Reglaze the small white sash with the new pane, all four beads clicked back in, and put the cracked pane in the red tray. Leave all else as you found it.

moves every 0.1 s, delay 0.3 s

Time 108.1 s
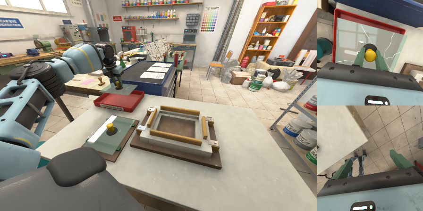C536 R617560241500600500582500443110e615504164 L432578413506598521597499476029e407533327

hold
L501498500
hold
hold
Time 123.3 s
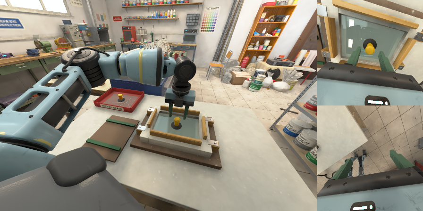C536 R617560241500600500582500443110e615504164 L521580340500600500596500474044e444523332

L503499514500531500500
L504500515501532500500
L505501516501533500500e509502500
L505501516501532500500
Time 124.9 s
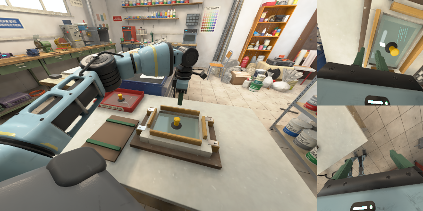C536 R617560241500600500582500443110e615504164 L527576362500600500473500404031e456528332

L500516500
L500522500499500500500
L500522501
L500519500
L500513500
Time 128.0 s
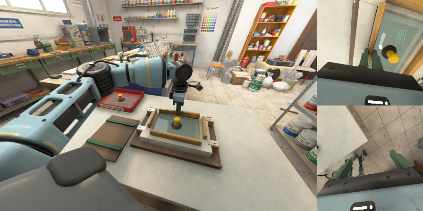C536 R617560241500600500582500443110e615504164 L525589356505600498474500403011e449534334

L499504502502500504500
L500504502501500504500
L500504501501500502500
L501504501
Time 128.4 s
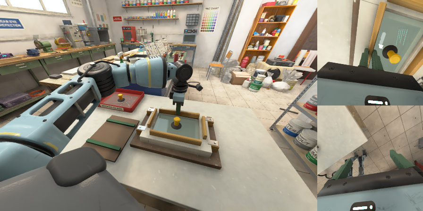C536 R617560241500600500582500443110e615504164 L525589357503600499474499403011e449534334

hold
hold
hold
L500505501
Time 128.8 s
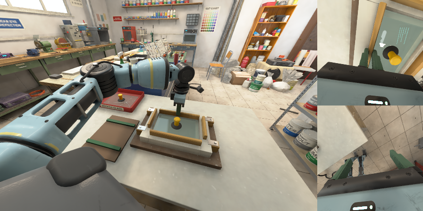C536 R617560241500600500582500443110e615504164 L526591356500600499474500403011e451534334

L500509500
L500511500
L500514500
hold
L500512501
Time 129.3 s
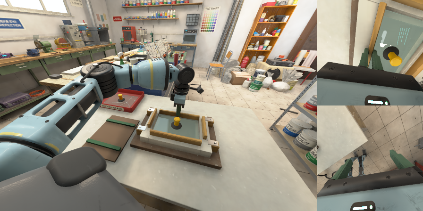C536 R617560241500600500582500443110e615504164 L526592357501600500474500403011e451535335

L500506501
L500500501
L500498501
hold
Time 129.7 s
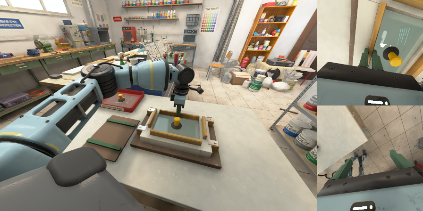C535 R617561241500600500582500443110e615504164 L526592357501600500474500403011e451535335

hold
hold
L500500500
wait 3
L500500500500500500520
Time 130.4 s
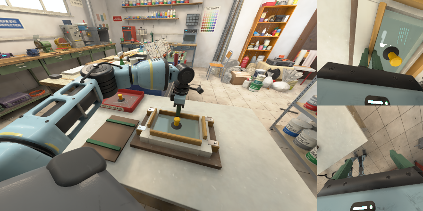C536 R617560241500600500582500443110e615504164 L525592356500600500474500403011e451535334

hold
hold
hold
hold
L500491500
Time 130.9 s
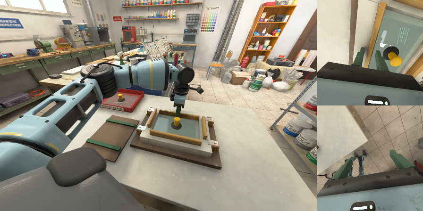C536 R617560241500600500582500443110e615504164 L525592356500600500474500403031e451535334

L500480500
L499470496
L497466490
L493474476e489484498
L489488460
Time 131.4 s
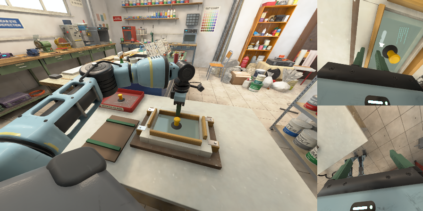C536 R617560241500600500582500443110e615504164 L525586356500600500474500403031e451532334

L486497452
L486499450
L487499451e486494499
L488500454e492492498
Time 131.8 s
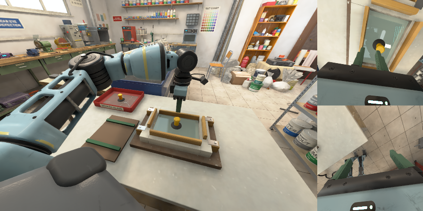C536 R617560241500600500582500443110e615504164 L522577343500600500474500403031e444527333

L490500464
L493501475
L496500487
hold
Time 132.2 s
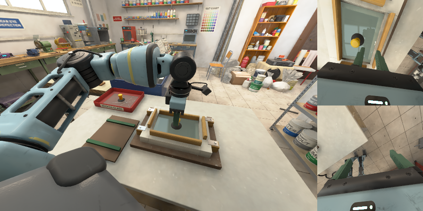C536 R617560241500600500582500443110e615504164 L516577323500600500474501403031e439525333

L500500499
hold
hold
L501508500
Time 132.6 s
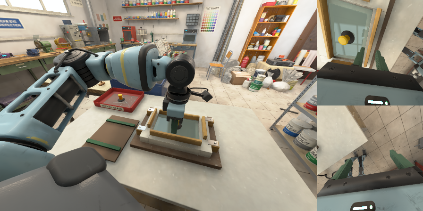C536 R617560241500600500582500443110e615504164 L515576318500600500474500403031e439525333

L502516499
L502522499
L501523499
L500520500
L500514500
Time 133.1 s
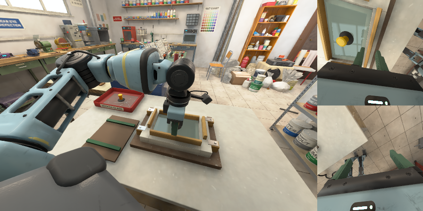C536 R617560241500600500582500443110e615504164 L516581317500600500474500403031e440528333

L500507500
hold
hold
L500500500500500501468
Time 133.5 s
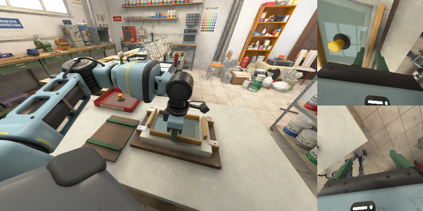C536 R617560241500600500582500443110e615504164 L516589317500600500474500403031e440531334

hold
hold
hold
L500499500
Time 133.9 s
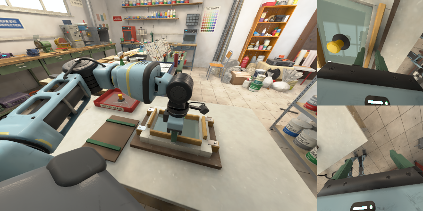C536 R617560241500600500582500443110e615504164 L516589317500600500474500403022e440531334

L500496501500500499500
L501493502500500497500
L503493506500500497500
L504495510499500497500e496496499
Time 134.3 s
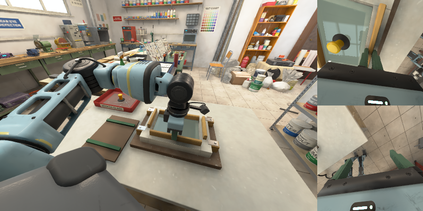C536 R617560241500600500582500443110e615504164 L516589317500600500474500403011e440531334

L505498513e497499500
L505500514500500499500e501501500
L503504509
L501506503
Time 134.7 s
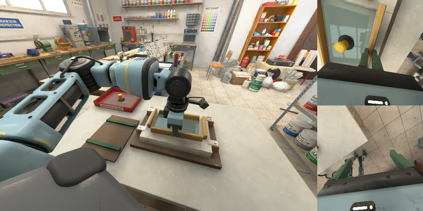C536 R617560241500600500582500443110e615504164 L517586321504600499474500403011e438530334

L500505500
L499505499
L498503499
L497501498
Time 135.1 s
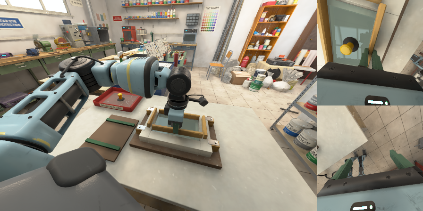C536 R617559241500600500582500443110e614504163 L518587323504600499474500403011e439530334

L496501497
L496500497
L497501498500500501500
L498502498500500503500
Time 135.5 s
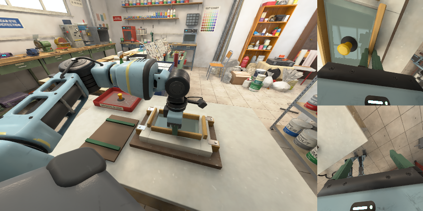C536 R617559241500600500582500443110e614504163 L517588323504600499474500403011e438530334

L498504498500500504500
L499505498500500505500
L500505498
L500504499
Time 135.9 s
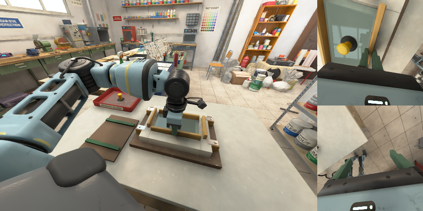C536 R617559241500600500582500443110e614504163 L517588323504600500474501403011e438530334

L500503499
hold
hold
L500500499
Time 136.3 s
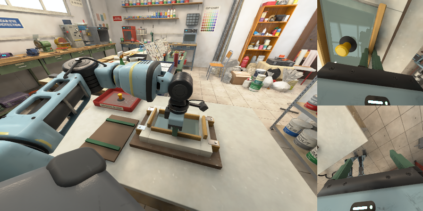C536 R617559241500600500582500443110e614504163 L517590323500600501474501403011e440531334

hold
L500504499
L500508499
L500510499
L500514499
hold
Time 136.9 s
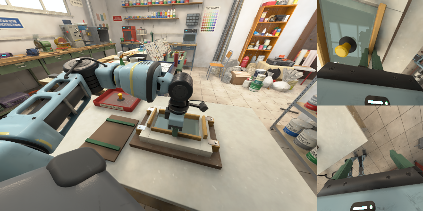C536 R617559241500600500582500443110e614504163 L517590323500600501474501403011e441531334

hold
L500506499
L500500499
L500498498
hold
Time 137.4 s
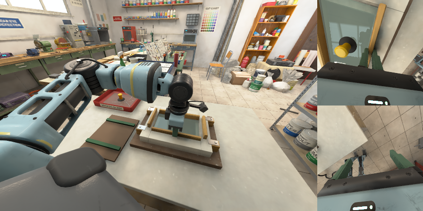C536 R617559241500600500582500443110e615504164 L517591323500600501474501403011e441532334

hold
L500499499500500500500
hold
hold
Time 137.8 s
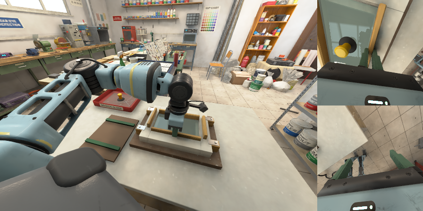C536 R617559241500600500582500443110e614504163 L517591323500600501474501403011e441531334

hold
L500500500
hold
hold
hold
L500500500500500500520
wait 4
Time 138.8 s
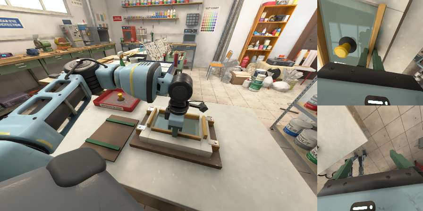C536 R617559241500600500582500443110e614504163 L517591323500600501474501403030e441532334

L500493499
L500484499499500500500
L499475500
L498470502
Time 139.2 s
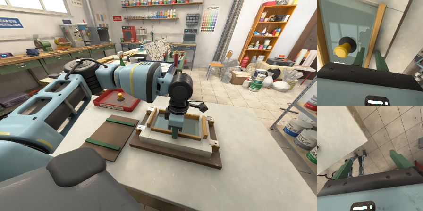C536 R617559241500600500582500443110e614504163 L517590323500600501474501403031e441532334

L495474505500493500500
L491483508500482500500
L487492512500474500500e486494498
L485497515500471500500e484495498
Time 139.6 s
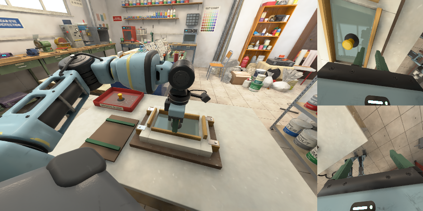C536 R617559241500600500582500443110e614504164 L516578324500600500478500402031e439527333

L484499517500469500500e483498498
L483500518500468500500e482500498
L482500517500469501500e482501498
L483499517500469500500e484498497
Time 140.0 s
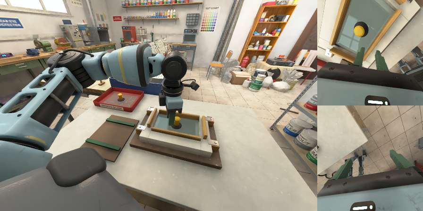C536 R617560241500600500582500443110e615504164 L511576329500600500515500401031e434526333

L483500517500468500500
L483499517500468500500
L483500517500469500500
L483500517500469500500
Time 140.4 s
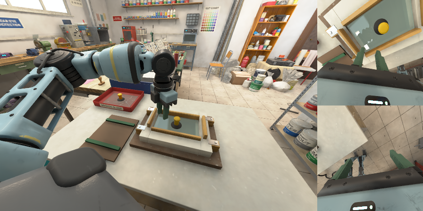C536 R617559241500600500582500443110e614504163 L503576336500600500559500419031e427525331

L484500516500471500500
L486499514500475500500e490499497
L491499509500484500500
L497500503500493500500
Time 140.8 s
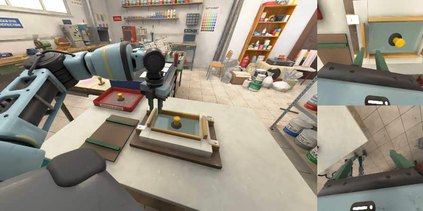C536 R617559241500600500582500443110e614504163 L495576344500600500592500460031e419526330

L499501500
hold
hold
L500501500
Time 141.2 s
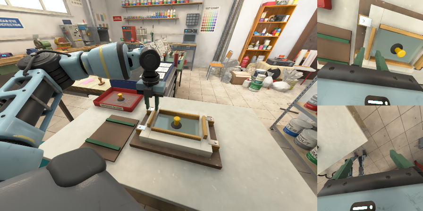C536 R617559241500600500582500443110e614504164 L492576347500600500597500475031e417526329

L500508500
L500516500
L500521501
L499523501
L499520500
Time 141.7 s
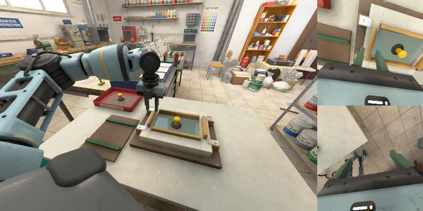C536 R617559241500600500582500443110e614504164 L492578347500600500597500475031e417527330

L500514500
L501507500
hold
hold
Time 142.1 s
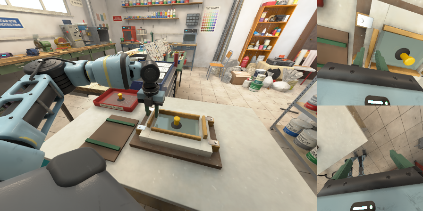C536 R617559241500600500582500443110e614504163 L492587347500600500597500475031e416531330

L500500500500500500468
hold
hold
hold
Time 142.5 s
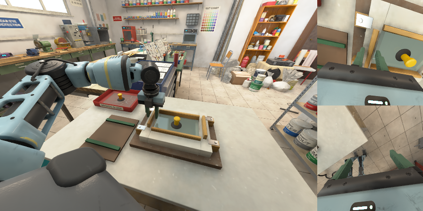C536 R617559241500600500582500443110e614504163 L492588347500600500597500475026e416531330

L500499500
L500492500501500499500
L501484500503500499500e499492498
L506484499505500499500e502488498
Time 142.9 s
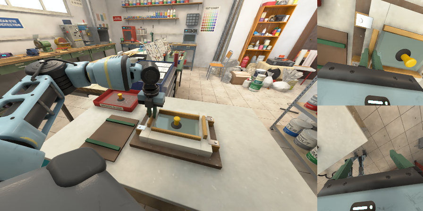C536 R617559241500600500582500443110e614504163 L492588347500600500597500475011e416531330

L512489497505500499500
L514495497
L514499497501500499500
L509504498
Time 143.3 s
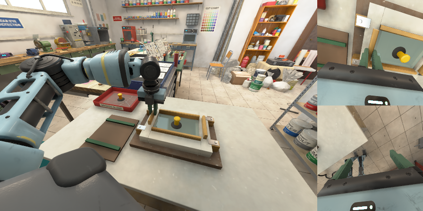C536 R617559241500600500582500443110e614504164 L495582346501600506597500475011e418527330

L503506499
L500506500
L500505500
L500503498
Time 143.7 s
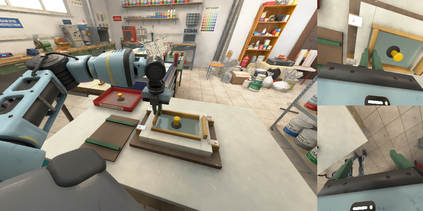C536 R617559241500600500582500443110e614504163 L498583345502600507597500475011e421527331

L499501497
L499500497
L499500498
L499502498498501501500
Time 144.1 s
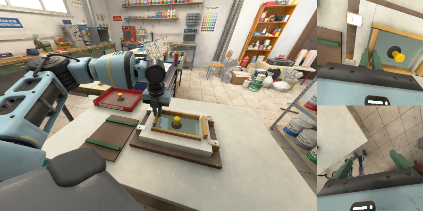C536 R617559241500600500582500443110e614504163 L498584345502600507597500475011e420528331

L500504499496501502500
L500506500494500502500
L500508500494500502500
L499509500
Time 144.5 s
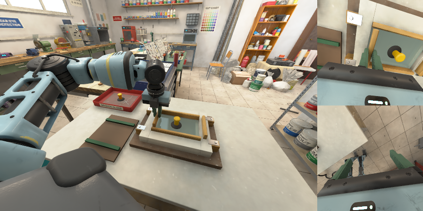C536 R617559241500600500582500443110e614504163 L498585345501600505597500474011e421528331

L499508501
L496507501
L495504502
L497503501
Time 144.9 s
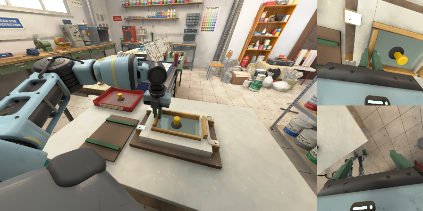C536 R617559241500600500582500443110e614504163 L498588345500600500597500474011e422530332

L499504501
hold
hold
hold
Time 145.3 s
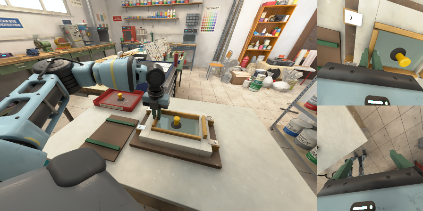C536 R617559241500600500582500443110e614504164 L497590345500600500597499474011e421531332

L499504500
L499508500
L499510500
L499514500
hold
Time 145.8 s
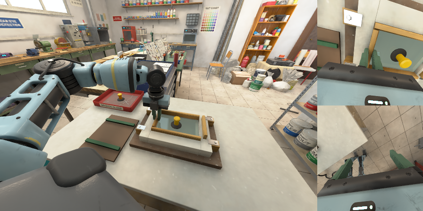C536 R617559241500600500582500443110e614504164 L497591345500600500597500474011e421531332

L498512500
L498506500
L498500500
L498498500e500495499
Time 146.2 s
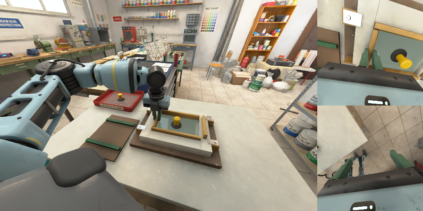C535 R617559241500600500582500443110e614504164 L498591346500600501597500474011e421532332

hold
hold
L499500500500500500500
hold
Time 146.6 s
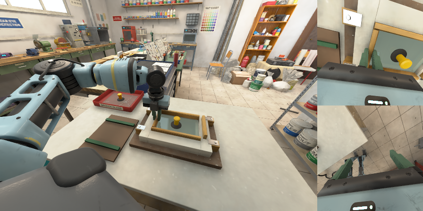C536 R617559241500600500582500443110e614504163 L497591345500600500597500474011e421531331

hold
hold
L500500500
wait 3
L500500500500500500520
hold
hold
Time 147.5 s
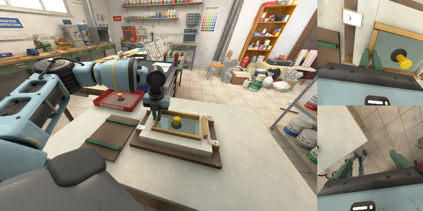C536 R617559241500600500582500443110e614504163 L498591345500600500597500474011e421531332

hold
hold
L499493500
L499482500
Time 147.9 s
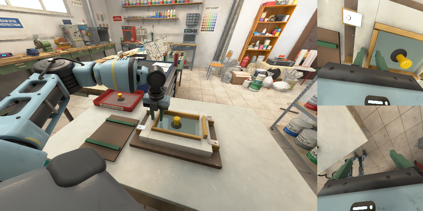C536 R617559241500600500582500443110e614504163 L498591345500600501597500474031e421531332

L503471499
L511465497499500500500
L525472493
L541487488e539485502
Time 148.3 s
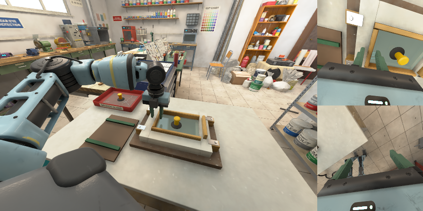C536 R617559241500600500582500443110e614504163 L498584345501600501597500474031e422528331

L551497486
L553500486
L552500485
L552499485
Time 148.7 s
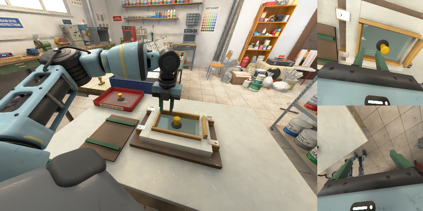C536 R617559241500600500582500443110e614503163 L514576341500600500597500474031e437522332

L551500486e551497490
L549500487
L540499489
L528500492
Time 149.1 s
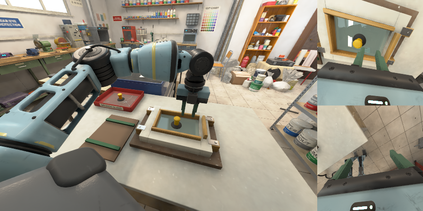C536 R617559241500600500582500443110e614503163 L534576335500600500597500474031e454522331

L516501496500500500500
hold
hold
hold
